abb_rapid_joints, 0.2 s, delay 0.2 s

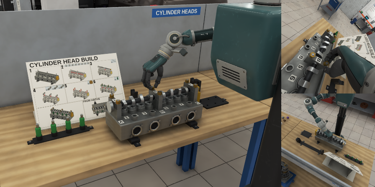R joints 78 31 -95 92 -79 47 142, 509 47 176, 1 1 -100, 1 100 1, 16, tips 15 32 123, 24 63 125, 6 63 125, -10 41 57, -22 41 52. Torso joints 850. Base. Camera -425 635 640, 79 -45 -42, -48 -88 3
MoveAbsJ [78.1,31.2,-95.2,91.8,-78.8,46.9,141.8], vmax, fine, tool0;
g_MoveTo 15.9;
Set_thumb [14.5,31.8,123.4];
Set_index [24.5,62.9,124.9];
Set_middle [5.9,62.6,125.1];
Set_ring [-9.6,40.5,57.1];
Set_little [-22.1,40.9,52.2];
Set_torso [849.5];
Set_base [0.0,0.0,0.0];

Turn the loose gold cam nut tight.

MoveAbsJ [76.2,20.7,-90.1,73.3,-64.4,73.3,97.7], vmax, fine, tool0;
g_MoveTo 29.3;
Set_thumb [14.6,25.6,124.6];
Set_index [23.3,69.3,124.8];
Set_middle [5.9,70.2,125.5];
Set_ring [-9.6,40.5,62.4];
Set_little [-20.9,39.6,58.6];
